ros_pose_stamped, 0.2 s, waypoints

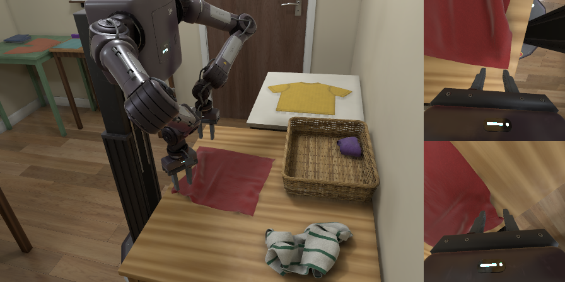R 199 -182 66, 0 0 -100, -62 -78 0, 40. L 185 124 67, 0 -1 -100, -100 -1 0, 38. Base. Camera 620 -1000 820, -29 79 -54, 95 30 -8
right_pose: {position: {x: 0.1995, y: -0.1820, z: 0.0660}, orientation: {x: -0.945, y: 0.328, z: 0.002, w: 0.000}}
right_gripper: {position: 0.0396}
left_pose: {position: {x: 0.1846, y: 0.1237, z: 0.0666}, orientation: {x: 0.709, y: -0.705, z: 0.004, w: 0.002}}
left_gripper: {position: 0.0382}
base: {forward: 0.0000, left: 0.0000, turn_left: 0.000}

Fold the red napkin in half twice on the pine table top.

right_pose: {position: {x: 0.2297, y: -0.1831, z: 0.0788}, orientation: {x: -0.945, y: 0.328, z: 0.001, w: -0.003}}
right_gripper: {position: 0.0444}
left_pose: {position: {x: 0.2292, y: 0.1185, z: 0.0793}, orientation: {x: 0.707, y: -0.708, z: 0.000, w: -0.001}}
left_gripper: {position: 0.0442}
